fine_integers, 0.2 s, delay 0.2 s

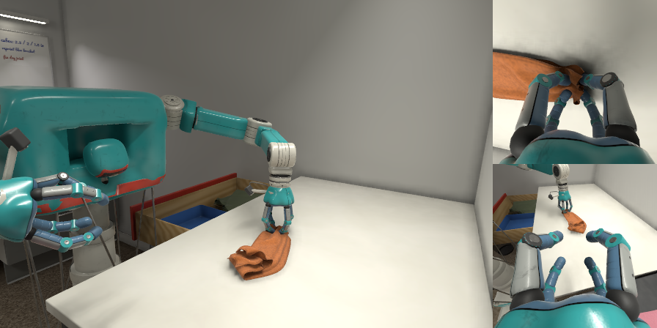R 463 -224 1008, 18 94 -28, 66 -33 -67, 50, tips 0 -32 123, 31 0 123, 0 31 123, -31 0 124. L 494 275 812, 4 -9 -100, -92 39 -7, 20, tips 0 18 121, 16 0 121, 0 -16 121, -17 0 122. Base. Camera 899 -435 1177, -58 79 -21, 81 59 2
46262,-22429,100832,-18255,-5708,-6779,4979,0,-3173,12318,3094,0,12342,0,3147,12325,-3117,0,12352,49446,27474,81212,17162,-26073,1503,2047,0,1779,12142,1608,0,12079,0,-1607,12101,-1703,0,12177,0,0,0

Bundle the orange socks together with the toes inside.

46325,-22399,100819,-18250,-5728,-6793,4969,0,-3179,12316,3133,0,12338,0,3121,12315,-3127,0,12346,49308,27483,80889,17148,-26052,1444,2121,0,1610,12088,1349,0,12012,0,-1251,11930,-1226,0,11918,24,0,0
